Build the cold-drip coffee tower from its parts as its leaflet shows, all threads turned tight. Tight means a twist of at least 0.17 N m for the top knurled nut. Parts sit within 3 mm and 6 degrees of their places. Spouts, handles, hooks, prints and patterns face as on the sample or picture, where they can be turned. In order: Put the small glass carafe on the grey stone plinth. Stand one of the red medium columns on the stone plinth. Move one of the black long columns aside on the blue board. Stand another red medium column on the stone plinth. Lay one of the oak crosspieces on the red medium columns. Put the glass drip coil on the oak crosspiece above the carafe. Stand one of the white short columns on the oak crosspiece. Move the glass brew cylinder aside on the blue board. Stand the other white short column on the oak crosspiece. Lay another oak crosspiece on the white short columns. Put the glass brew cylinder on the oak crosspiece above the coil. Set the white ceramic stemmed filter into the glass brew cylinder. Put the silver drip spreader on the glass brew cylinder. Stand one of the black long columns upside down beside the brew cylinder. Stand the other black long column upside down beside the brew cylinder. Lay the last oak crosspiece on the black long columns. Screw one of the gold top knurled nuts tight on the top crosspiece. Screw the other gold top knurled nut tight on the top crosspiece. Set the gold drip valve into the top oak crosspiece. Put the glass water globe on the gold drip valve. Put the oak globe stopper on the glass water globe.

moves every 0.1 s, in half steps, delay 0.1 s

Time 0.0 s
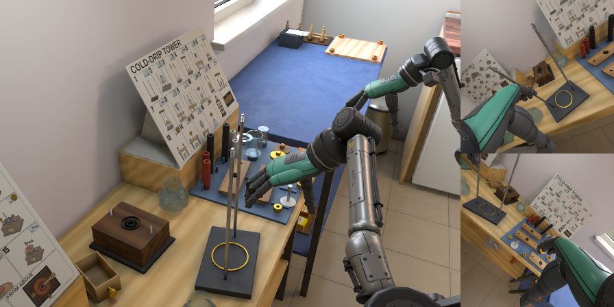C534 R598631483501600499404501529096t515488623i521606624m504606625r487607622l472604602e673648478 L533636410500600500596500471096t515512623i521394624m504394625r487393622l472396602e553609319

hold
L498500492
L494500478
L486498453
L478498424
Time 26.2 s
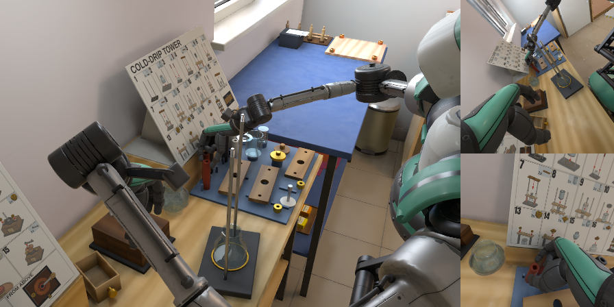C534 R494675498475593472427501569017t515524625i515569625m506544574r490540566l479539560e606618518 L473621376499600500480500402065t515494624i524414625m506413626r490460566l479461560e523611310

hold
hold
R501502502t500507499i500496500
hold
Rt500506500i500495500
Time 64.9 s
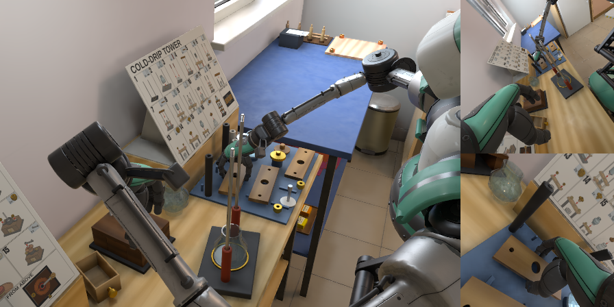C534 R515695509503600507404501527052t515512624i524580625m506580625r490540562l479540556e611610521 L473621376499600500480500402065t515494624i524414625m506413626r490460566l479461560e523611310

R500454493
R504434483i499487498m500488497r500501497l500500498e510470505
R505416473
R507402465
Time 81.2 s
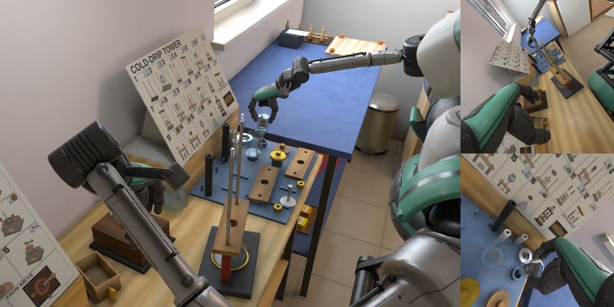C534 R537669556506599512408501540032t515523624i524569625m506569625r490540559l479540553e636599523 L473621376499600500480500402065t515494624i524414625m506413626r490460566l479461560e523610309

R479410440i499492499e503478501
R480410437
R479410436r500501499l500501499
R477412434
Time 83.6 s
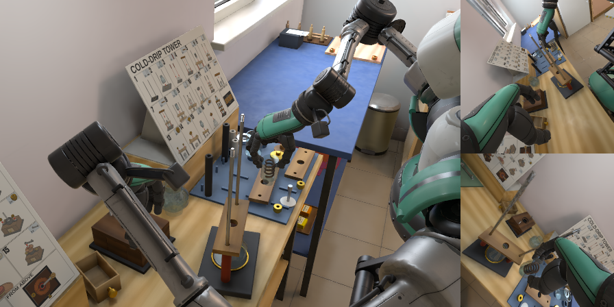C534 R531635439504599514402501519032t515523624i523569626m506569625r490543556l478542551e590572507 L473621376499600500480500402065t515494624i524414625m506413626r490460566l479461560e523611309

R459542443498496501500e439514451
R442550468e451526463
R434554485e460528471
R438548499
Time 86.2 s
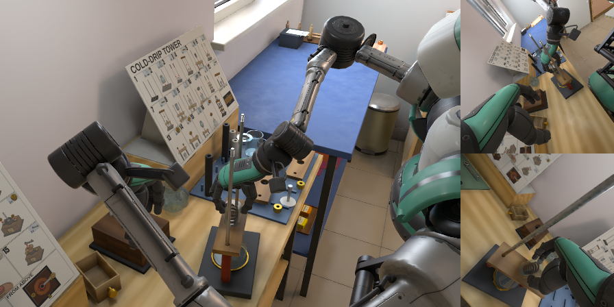C534 R511657429501599512401499516031t515523624i523569626m506569625r490543556l478542551e571583493 L473621376499600500480500402065t515494624i524414625m506413626r490460566l479461560e524610309

R500506500
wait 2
R500498500
hold
R500500500
hold
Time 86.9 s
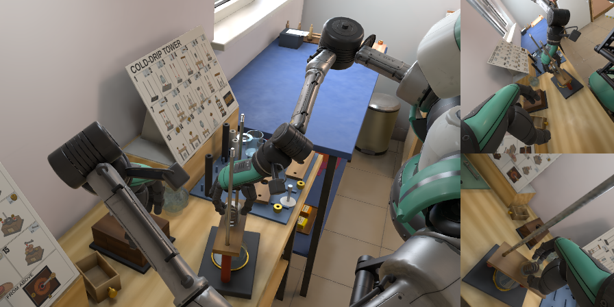C534 R511658429501599512401499516031t515523624i523569626m506569625r490543556l478542551e570583493 L473621376499600500480500402065t515494624i524414625m506413626r490460566l479461560e524610309

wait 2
Rt501508499i500495499m500497499
R500498500t500501500i500499500m500499500
R500496500t500499500i500501500m500501500
Rt500499500i500502500m500502500
R500492500t500499500i500502500m500502500
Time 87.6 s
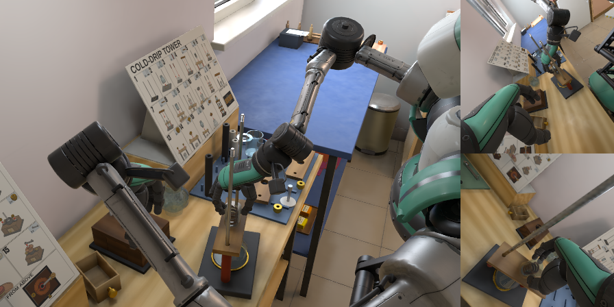C534 R511658429501599512401499516034t515521625i524570626m506569626r490543556l478542551e570583493 L473621376499600500480500402065t515494624i524414625m506413626r490460566l479461560e524610309

R503486501t500498500i500503500m500503500
R506476499t500493500i500508500m500509500r500499502l500499501
R512468497t500492500i500510500m500510500r500498506l501498505
R530466495i500507500r500499504l501499504
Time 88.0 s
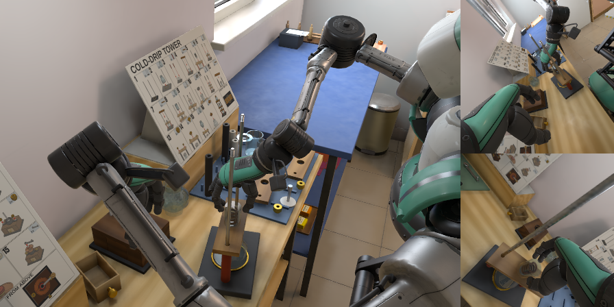C534 R512655429501599512401499516042t515518625i524574626m506574626r490543556l478542551e571582493 L473621376499600500480500402065t515494624i524414625m506413626r490460566l479461560e524610309

R550470493t500498500r501497504l501498504
R560478491r500498504l501498503e514478508
R559486492
R541494493r500500502l500500502
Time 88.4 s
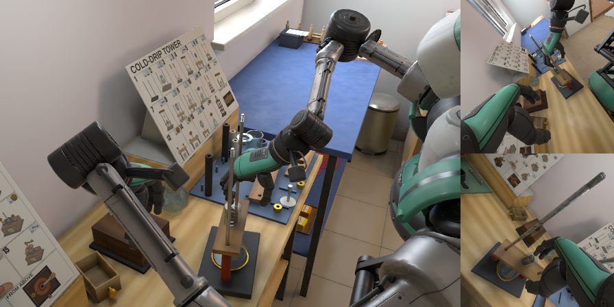C534 R520649427500599512401498516054t515512625i524581626m506581626r490540562l479539556e574578495 L473621376499600500480500402065t515494624i524414625m506413626r490460566l479461560e524610309

R521498496r500500502
R506498499l500500501
Rl500501501
Rr500501501
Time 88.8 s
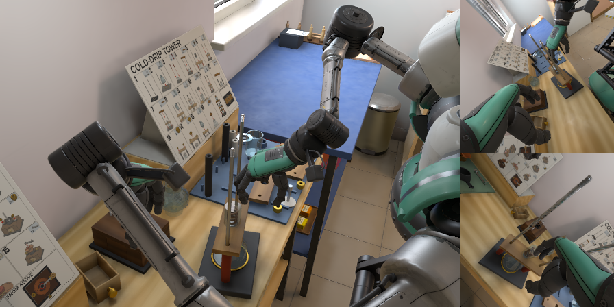C534 R526648427500599513401498516054t515513625i524581626m506581626r490540565l478538558e575577496 L473621376499600500480500402065t515494624i524414625m506413626r490460566l479461560e524610309

hold
hold
Rt500497500i499504500m500495498
Rt500490501i497512501m499478488
Rt500482500i494519500m499466469
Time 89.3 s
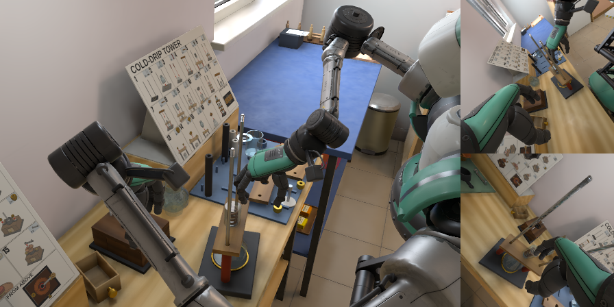C534 R526648427501599513401499516055t515511625i523584626m506578624r490540566l478539559e575577496 L473621376499600500480500402065t515494624i524414625m506413626r490460566l479461560e524610309

Rt500480498i494519497m500471460
Rt500486498i494511497m501487467
Rt500492498m501497481
Rm501499491
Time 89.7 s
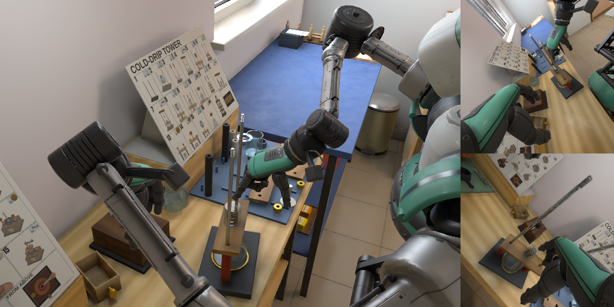C534 R526648427501599513401499516070t515489623i516603625m506544581r490540566l478539559e575577496 L473621376499600500480500402065t515494624i524414625m506413626r490460566l479461560e524610309

Rm500499496
hold
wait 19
R506500491t500508502i500498501
R514502482t500513502i500493502
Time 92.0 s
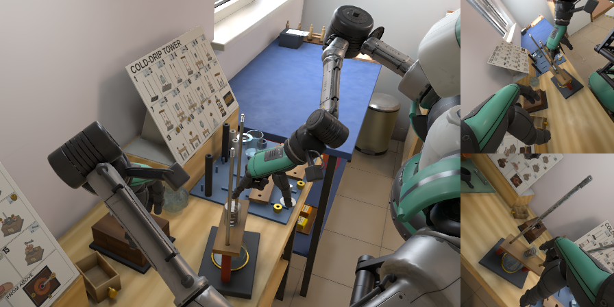C534 R526648427501599513401499516072t515488623i515605624m506543575r490540566l478539559e575577496 L473621376499600500480500402065t515494624i524414625m506413626r490460566l479461560e524610309

R522504467498502501500t500516501i500489501
R528506461498506501500t500512500i500487501
R527510471496514505500t500510500i500489500
R520512490494520509500t500512500i500489500
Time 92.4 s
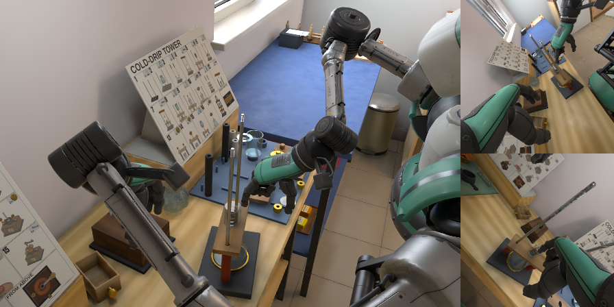C534 R530649421500599512402498518049t515504625i515593626m506543575r490540566l478539559e571578492 L473621376499600500480500402065t515494624i524414625m506413626r490460566l479461560e524610309

R510514513491526513500t500514500i500489500e496506498
R503516531491532513500t500512500i500489500e503506508
R500516542490534514500t500499500
R499516543490534514500t500502499i500495499m500500499r500500499
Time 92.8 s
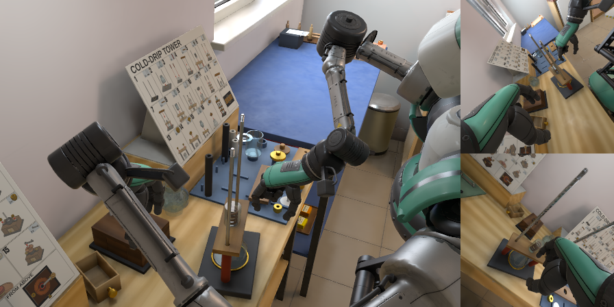C534 R532652422494600507407492536028t515519625i515579626m506543575r490540566l478539559e570579490 L473621376499600500480500402065t515494624i524414625m506413626r490460566l479461560e524610309

R496516543491534515500t500499500i500498500r500499500
R496516543491536515500t500504500i500496500r500500501
R499516543490536514500t500502500i500497500r500500501
R499516543490536514500t501508499i501491499m500500499r500501498l501500499e508518516
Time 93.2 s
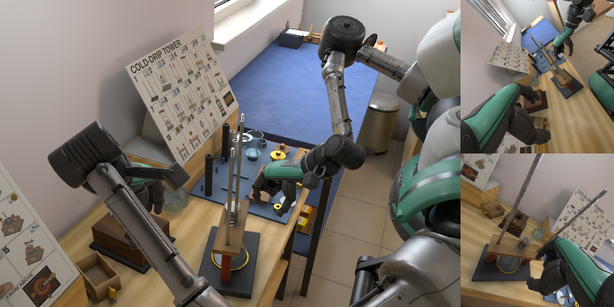C534 R531655431484599502420486558025t515519624i515574625m506543574r490540566l478539559e572583495 L473621376499600500480500402065t515494624i524414625m506413626r490460566l479461560e523611309

R498518542491534515500t500501500i500498500m500500501r500500499l501500500e507516515
R498516542491534515500t500506499i500494499m500500499r500500499e506518510
R499516540491536515500t499498500i499503500m500500501r500500501e506520513
R499518543490536514500r500500501
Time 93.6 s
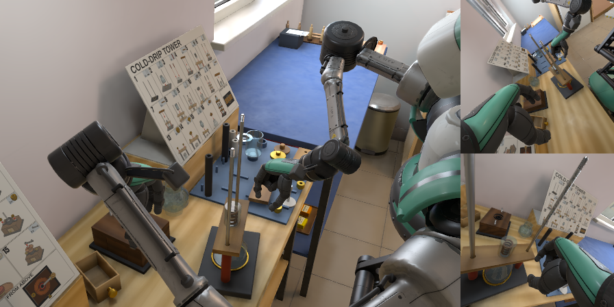C534 R530659440474597500439484577017t515524624i516569625m506543573r490540565l479539559e573587498 L473620376499600500480500402065t515494624i524414625m506413626r490460566l479461560e524610309

R498518542490534514500
R498516542491534515500
R498516542491536515500
R498516542491536515500
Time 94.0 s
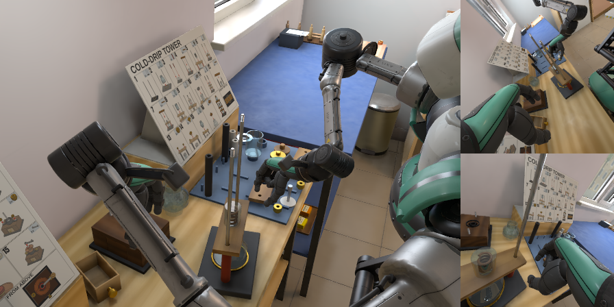C534 R530662448464593501462485591020t515522624i515572625m506543574r490540566l479539559e575592501 L473621376499600500480500402065t515494624i524414625m506413626r490460566l479461560e523611309

R497516544490534514500e513518513
R497516549491532513500
R493514561493528511500
R492514574495524510500
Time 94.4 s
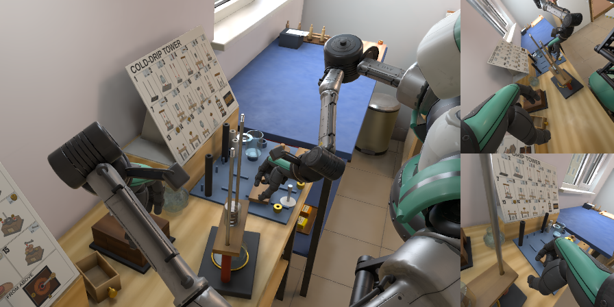C534 R528665458455589504487489598020t515522624i515572625m506543574r490540566l479539559e578597504 L473621376499600500480500402065t515494624i524414625m506413626r490460566l479461560e523611309

R488510590495518508500
R485510601496512505500
R484508609496510505500e583516550
R486508613498508504500
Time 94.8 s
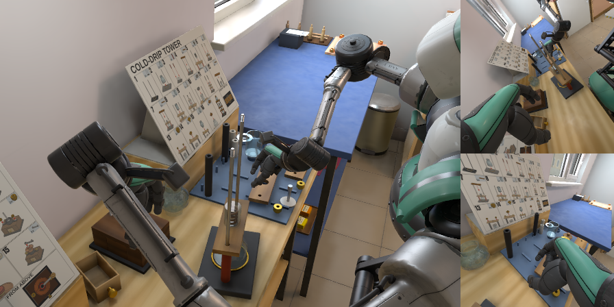C534 R526668475451587507501492600020t515522624i515572625m506543574r490540566l479539559e589598513 L473621376499600500480500402065t515494624i524414625m506413626r490460566l479461560e523611309

R487508614498508504500e581522534
R484508614499508506500
R484508614499510506500
R484508614498510504500
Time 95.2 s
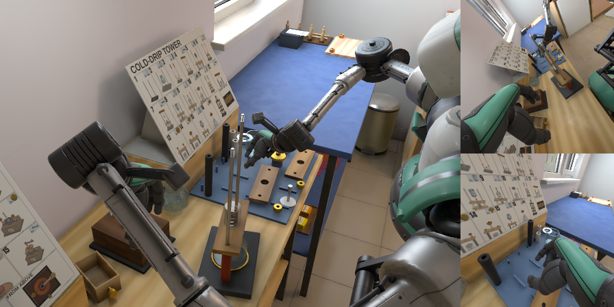C534 R522670499449585508507495600020t515522624i515572625m506543574r490540566l479539559e606602520 L473621376499600500480500402065t515494624i524414625m506413626r490460566l479461560e523611309

R486508613498510504500
R486506613498508504500e528496506
R485506611498508504500e517492504
R483506612498510504500
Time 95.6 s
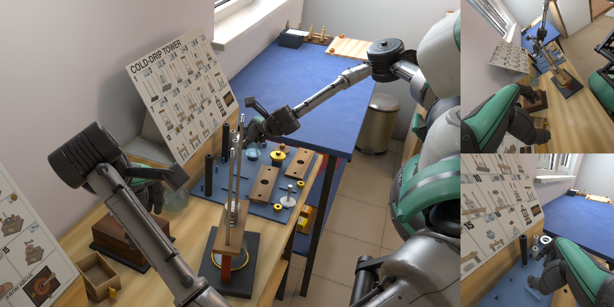C534 R519672522447584510514497599020t515522624i515572625m506543574r490540566l479539559e614603522 L473621376499600500480500402065t515494624i524414625m506413626r490460566l479461560e523611309

R485510611498510504500
R486510606498508504500
R488514590498506504500
R488516571499506503500
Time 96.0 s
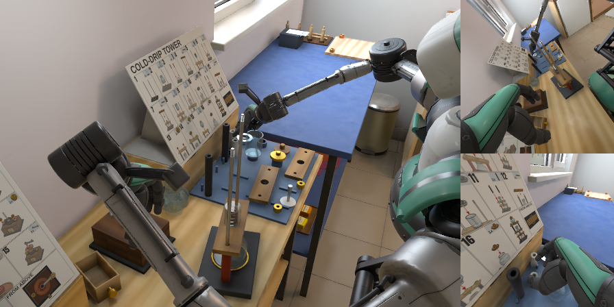C534 R515674545446583512520500598020t515522624i515572625m506543574r490540566l479539559e615603523 L473621376499600500480500402065t515494624i524414625m506413626r490460566l479461560e523611309

R493518545e481504496
R495516522501502502500
R498510508
hold
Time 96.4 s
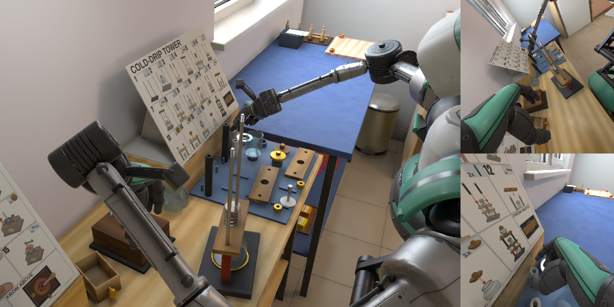C534 R514677556445582513523500597020t515522624i515572625m506543574r490540566l479539559e612604522 L473621376499600500480500402065t515494624i524414625m506413626r490460566l479461560e524610309

hold
R499500498
hold
hold
R502500499
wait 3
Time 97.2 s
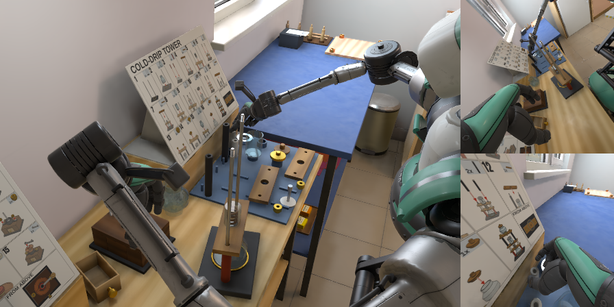C534 R513678557445582513523500597020t515522624i515572625m506543574r490540566l479539559e612605522 L473621376499600500480500402065t515494624i524414625m506413626r490460566l479461560e524610309

R500502500
R500506500
R500514500
R500520500
R500522500
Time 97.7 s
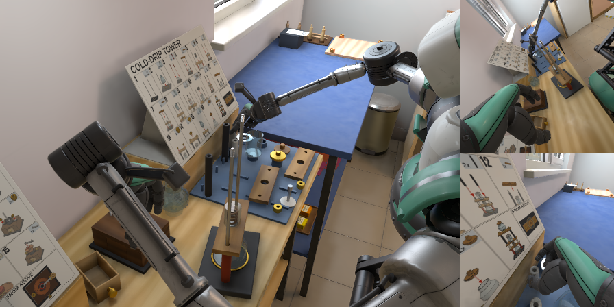C534 R514680557445582513523500597020t515522624i515572625m506543574r490540566l479539559e611605522 L473621376499600500480500402065t515494624i524414625m506413626r490460566l479461560e524610309

R500522500
R502516499
hold
R500502500
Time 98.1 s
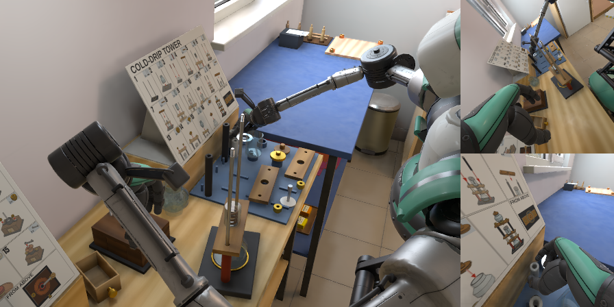C534 R514684557445582513523500597020t515522624i515572625m506543574r490540566l479539559e610607521 L473621376499600500480500402065t515494624i524414625m506413626r490460566l479461560e524610309

R500500500
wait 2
Rt500502500i500498500
R500502500t500504500i500496500
hold
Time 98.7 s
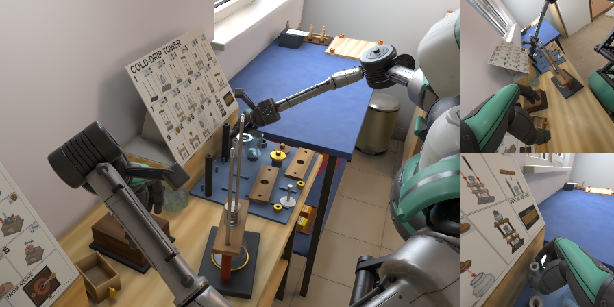C534 R513684557445582513523500597019t515523624i515571625m506543574r490540566l479539559e610607521 L473621376499600500480500402065t515494624i524414625m506413626r490460566l479461560e524610309

R500502500t500504500i500496500
Ri500496500
Rt500503500i500496500
R502500499t500503500i500496500
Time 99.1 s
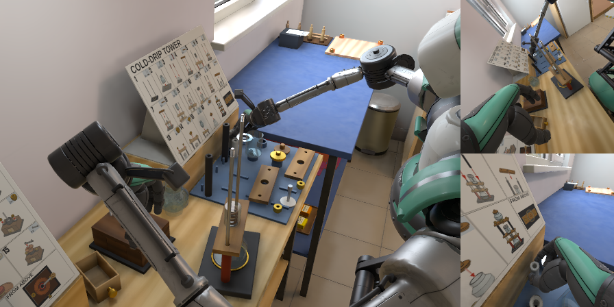C534 R513685557445582513523500597012t515528624i515566625m506543574r490540566l479539559e610607521 L473621376499600500480500402065t515494624i524414625m506413626r490460566l479461560e524610309

Rt500503500i500496500
Rt500503500i500496500
Rt500499500i500498500
Rt500504499i500496499r500500499
Rt501510497i502491497m500500497r500500497l500500498
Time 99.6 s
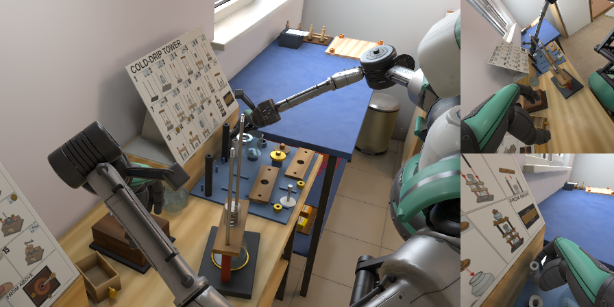C534 R514685556445582513523500597009t515529624i515563626m506543574r490540566l479539559e610607521 L473621376499600500480500402065t515494624i524414625m506413626r490460566l479461560e524610309

Rt501514496i502487496
Rm500500497r500500497l500500497
Rt501513497i501487496m500500497r500500497
Ri502487496m500500497r500500497l501501498
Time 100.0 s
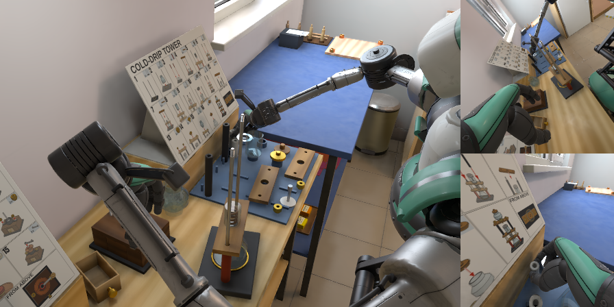C534 R514685557445582513523500597007t515531624i516561625m506543571r490540563l479539557e610607521 L473621376499600500480500402065t515494624i524414625m506413626r490460566l479461560e524610309

Rm500500497r500500497l501501498
Rm500500497r500500497l500501498
R500494500
R500488500t502513496m500500497r500501497l500500498
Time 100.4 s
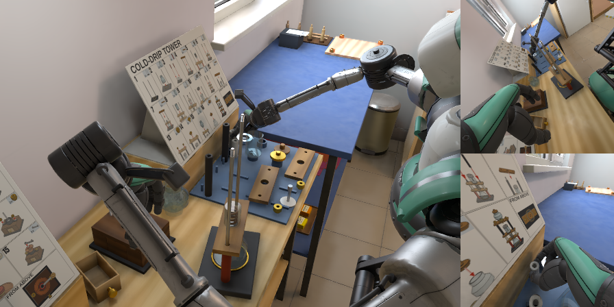C534 R514685556445582513523500597006t515531624i516561625m506544567r490540559l479541554e610607521 L473621376499600500480500402065t515494624i524414625m506413626r490460566l479461560e524610309

R500476500
R502466499m500500497l500501498
R500454493500498500500
R502446485500494500500m500501499r499501499e523474507
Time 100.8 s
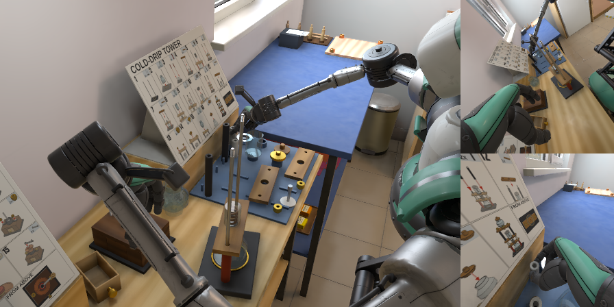C534 R514681556445582513523500597006t515531624i516561625m506544564r491541557l479541552e611606521 L473621376499600500480500402065t515494624i524414625m506413626r490460566l479461560e524610309

R506436468500486500500e539470509
R508428453500478500500e546472509
R511422439500472500500
R510418430500468500500
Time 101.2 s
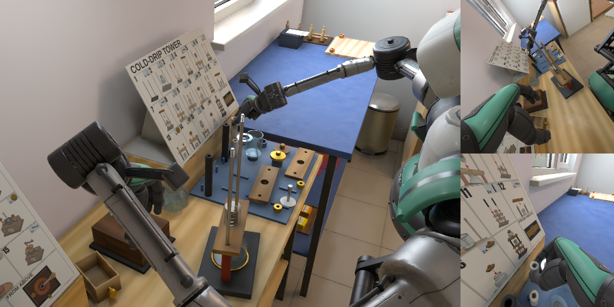C534 R515668550444582508514500599007t515531624i516561625m506544563r490542556l478542551e618601523 L473621376499600500480500402065t515494624i524414625m506413626r490460566l479461560e523610309

R513416426498466501500
R512416424498466501500
R512416424500464500500
R511416423500464500500
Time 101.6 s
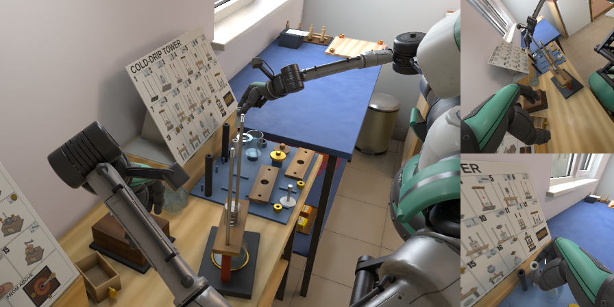C534 R517651535443582495491500600007t515531624i516561625m506544563r490542556l478542551e630597524 L473621376499600500480500402065t515494624i524414625m506413626r490460566l479461560e523611309

R511418423500466500500
R508420422499466498500
R503426418497468499500
R495432413498472501500e494480501
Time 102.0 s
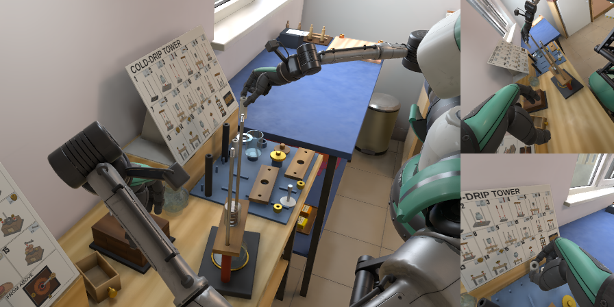C534 R519634518447583481467500594007t515531624i516561625m506544563r490542556l478542551e637596523 L473621376499600500480500402065t515494624i524414625m506413626r490460566l479461560e523611309

R488442406500476500500e476474499
R481448401500478500500e461470498
R477454396500478500500e450470499
R475456396500480500500e444470497
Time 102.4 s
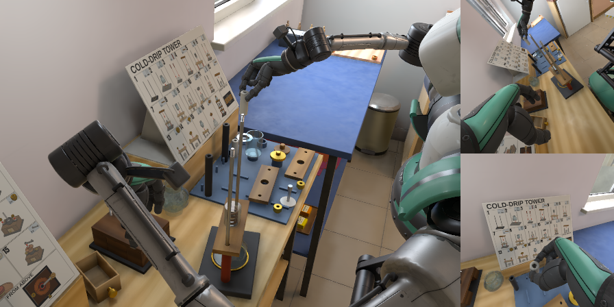C534 R518622499451582472451500587007t515531624i516561625m506544563r490542556l478542551e633591523 L473621376499600500480500402065t515494624i524414625m506413626r490460566l479461560e524610309

R475454396498480501500e438466492
R476456397498482501500e436464488
R476456397500480500500e436460484
R476456397500480500500
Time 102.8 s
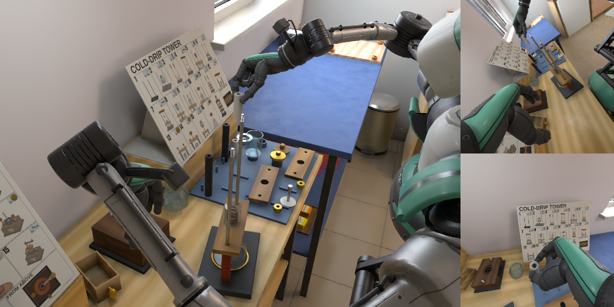C534 R513613477455582465439500579007t515531624i516561625m506544563r490542556l478542551e620584522 L473621376499600500480500402065t515494624i524414625m506413626r490460566l479461560e524610309

R476458397500480500500
R477456396498482501500
R479456395498484501500e434460463
R485456396500486500500e437456457
